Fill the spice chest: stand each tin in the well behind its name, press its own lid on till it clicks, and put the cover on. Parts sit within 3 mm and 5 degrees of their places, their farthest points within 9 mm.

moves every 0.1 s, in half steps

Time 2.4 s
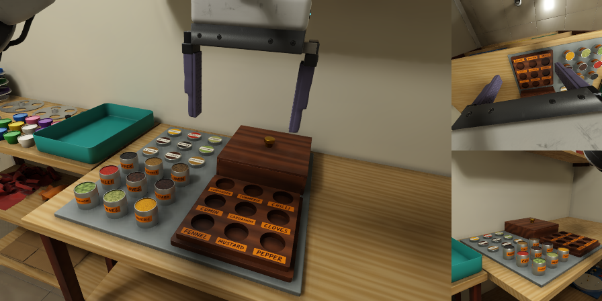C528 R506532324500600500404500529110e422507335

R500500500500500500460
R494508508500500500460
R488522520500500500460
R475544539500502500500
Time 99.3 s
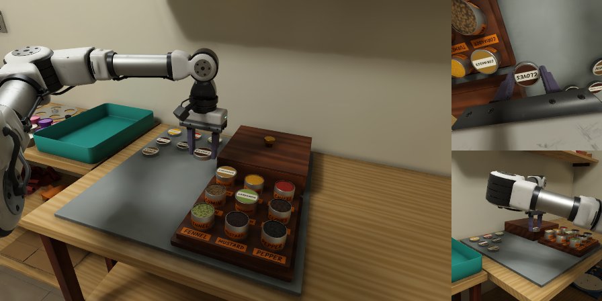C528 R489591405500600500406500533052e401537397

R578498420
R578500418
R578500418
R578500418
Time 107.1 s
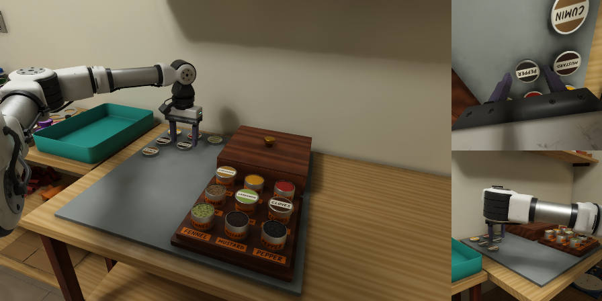C528 R470607449500600500406500533065e396549397

R500520500500500498500
R500512500
hold
hold
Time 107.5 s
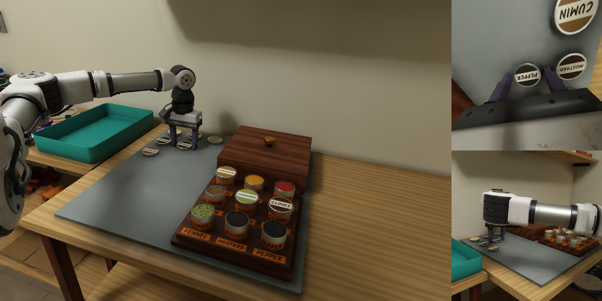C528 R470610449501600500406500533065e396551397

R500500500500500500470
hold
hold
hold
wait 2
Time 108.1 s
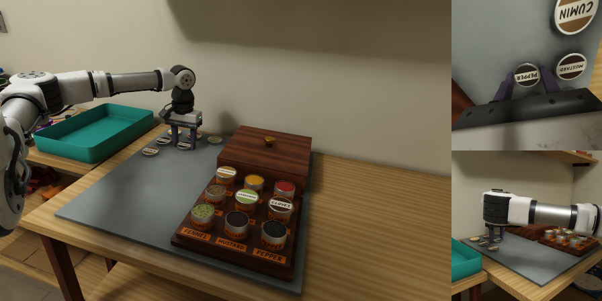C528 R470610449501600500406500533052e396551397

hold
hold
R502480496
R506458486
R519440462
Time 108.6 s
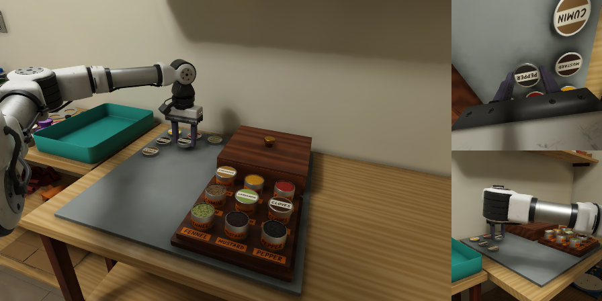C528 R471604447501600500406500533052e395548397

R531434437
R540444419
R546460409
R550474405
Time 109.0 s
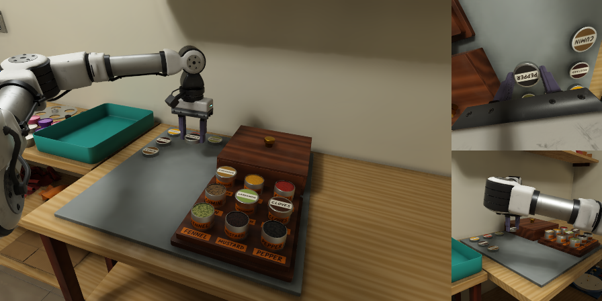C528 R480593429501600501406500533052e396542397

R550480403
R550486401
R550490401
R550494403
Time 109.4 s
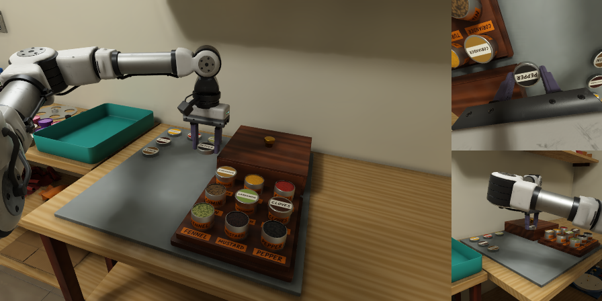C528 R492590408501600501406501533052e401538397

R550498401
R550498401500500502500
R552498403
R552500401
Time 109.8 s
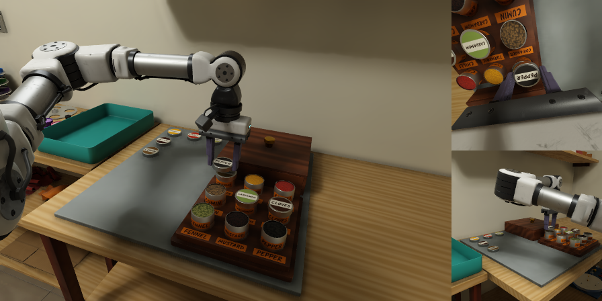C528 R503589387500600501405500533052e413535399

R550502401
R550500403
R550500401
R550500401
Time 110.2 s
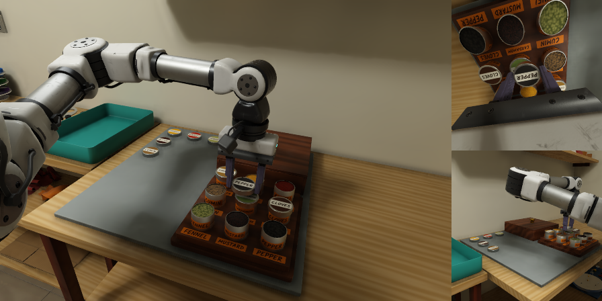C528 R513590368500600501405500533052e429532399

R550502403
R548504407
R544508413
R533512437
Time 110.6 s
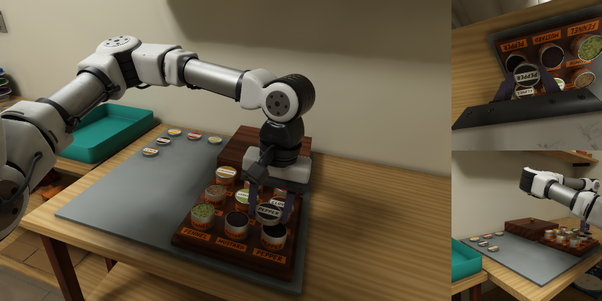C528 R525591346500600500406500533052e448530395

R521514462
R508510484
hold
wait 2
R500500500
